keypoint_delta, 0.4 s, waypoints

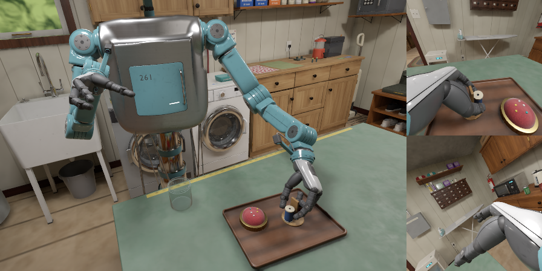R -217 142 506, 81 25 -53, -51 -14 -85, 95, tips 15 -8 124, 21 101 126, 4 102 125. L 205 466 468, -56 77 -31, -48 1 88, 18, tips 15 -24 124, 15 -70 126, 7 -43 71. Camera 511, -3 44 90, 100 6 0

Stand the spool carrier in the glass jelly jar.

R514645509509476545532503521t500500500i500501500m500500499 L481439517521504461550507473t500501500i500501500m500500503
